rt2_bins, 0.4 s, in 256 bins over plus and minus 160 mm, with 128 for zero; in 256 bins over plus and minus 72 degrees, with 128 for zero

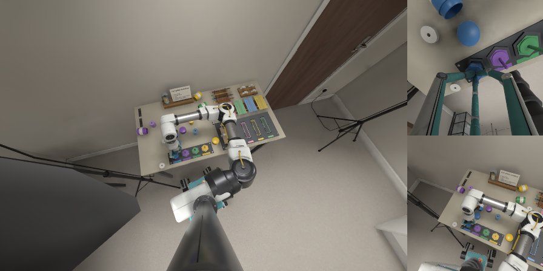R 342 64 61, -13 14 -98, -92 -39 7, 3, tips 0 -6 199, 7 4 199, -7 4 199. Camera 49 -28 1016, 33 -15 -93, -42 -91 0

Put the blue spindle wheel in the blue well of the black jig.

0 128 128 123 129 130 129 255 128 128 128 128 128 128 128 128 128
